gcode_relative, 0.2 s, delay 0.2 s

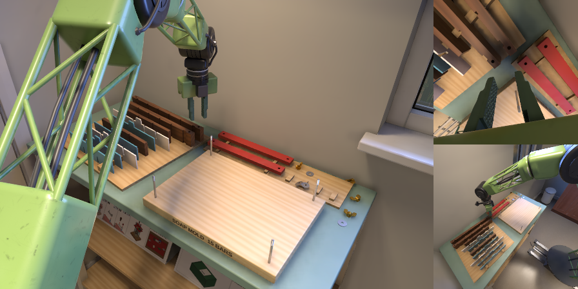R 1005 74 115, 0 -1 -100, 65 -76 0, 31. Base. Camera 121 -242 632, 80 23 -55, 29 -96 3

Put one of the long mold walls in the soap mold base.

G91 G1 X15.4 Y43.9 Z-6.3 A-0.2 B0.2 C6.1 S31.0
